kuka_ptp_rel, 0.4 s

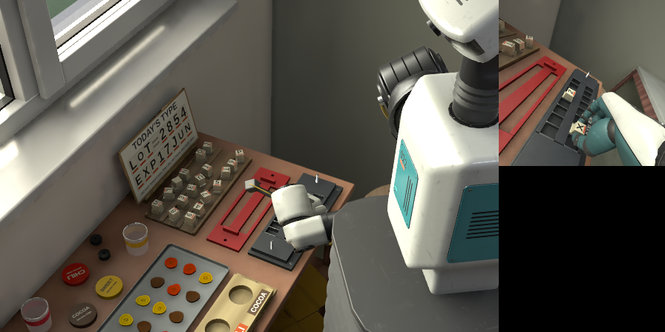R joints -28 12 107 -22 -99 133, 153 -402 37, 9 -9 -99, -59 -81 2, 7, tips 15 31 124, 16 61 126, 7 45 63, -10 43 56, -22 41 51. Torso joints 411. Base. Camera 376 746 1275, -8 -74 -67, -99 11 -1

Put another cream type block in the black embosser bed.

PTP_REL {A1 -0.32, A2 1.09, A3 2.97, A4 0.90, A5 -2.61, A6 -0.61}
GRIP(12.9)
SET_thumb({thumb_x -0.7, thumb_y -5.6, thumb_z 0.6})
SET_index({index_x -1.4, index_y 7.2, index_z 0.7})
SET_ring({ring_x 0.4, ring_y -1.1, ring_z 1.2})
